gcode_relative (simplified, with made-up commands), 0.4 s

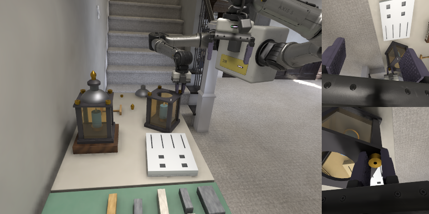R 383 -46 205, 0 0 -100, -95 31 0, 21. L 498 383 483, 0 0 -100, 77 -64 0, 94. Base. Camera 950 861 603, -41 -81 -43, -90 42 7

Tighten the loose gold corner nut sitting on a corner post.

T1 G91 G1 X0.3 Y-0.1 Z-0.1 A0.0 B0.0 C-49.9 S15.7
